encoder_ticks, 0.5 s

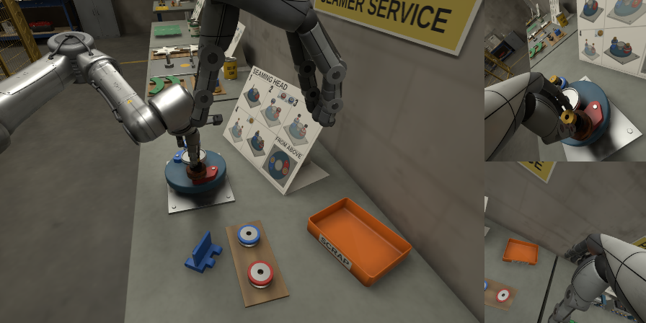R joints 121 28 -66 65 -99 97 -118, 601 116 1333, 0 0 -100, 100 0 0, 104, tips 9 -10 133, 25 112 135, 7 113 135, -11 113 131. L joints 58 93 -63 134 73 -111 151, 473 491 1012, 1 0 -100, 10 -99 0, 21, tips 15 -32 134, 26 -69 135, 7 -69 135, -11 -46 60. Torso joints 709. Camera 566 -138 1457, 5 80 -60, 100 -8 -2
3421,2365,1303,2786,927,3147,708,104,9,-10,133,25,112,135,7,113,135,-11,113,131,2714,3102,1330,3575,2881,789,3764,21,15,-32,134,26,-69,135,7,-69,135,-11,-46,60,709

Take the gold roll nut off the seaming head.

3421,2366,1303,2787,927,3147,709,104,9,-10,133,25,112,135,7,113,135,-11,113,131,2740,3131,1356,3589,2893,790,3677,6,17,-53,127,24,-60,132,7,-62,132,-11,-46,60,709
